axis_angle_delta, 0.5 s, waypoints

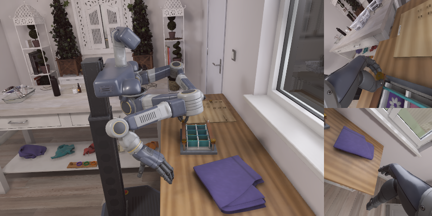R 140 -527 202, 0 0 -100, 96 -27 0, 96, tips 15 -12 123, 21 106 124, 4 106 125, -13 107 122, -28 104 102. L 387 105 93, -3 4 -100, 53 -84 -4, 19, tips 15 -30 124, 23 -65 125, 6 -64 125, -10 -42 56, -22 -42 51. Base. Camera 113 -1178 755, 10 91 -40, 99 -13 -5

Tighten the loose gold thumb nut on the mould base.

right position: 0.0 0.0 0.0
left position: 0.0 0.3 0.0; rotation: 0.00 -0.01 1.00 35.3; gripper: 2.7; thumb: 0.1 0.5 0.0; index: 0.0 -0.5 0.0; middle: 0.0 -0.4 0.0; ring: 0.1 0.1 0.1; little: 0.0 0.0 0.0
base: 0.0 0.0 0.0
